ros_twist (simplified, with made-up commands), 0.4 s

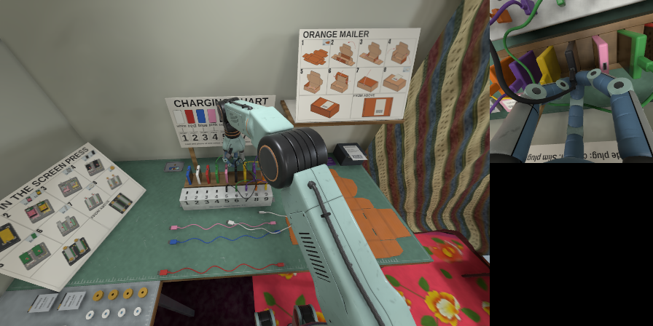R 601 175 149, -4 -5 -100, 72 69 -7, 2, tips 0 -3 146, 16 5 145, 5 6 144. Base. Camera 55 200 695, 70 -8 -71, -12 -99 0

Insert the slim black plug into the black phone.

twist: {linear: {x: 0.001, y: 0.000, z: -0.006}, angular: {x: -0.06, y: 0.00, z: -0.14}}
gripper: {position: 0.001}
thumb: {thumb_x: 0.000, thumb_y: 0.000, thumb_z: 0.000}
index: {index_x: 0.000, index_y: 0.000, index_z: 0.000}
middle: {middle_x: 0.000, middle_y: 0.000, middle_z: 0.000}
cmd_vel: {linear: {x: 0.000, y: 0.000}, angular: {z: 0.000}}
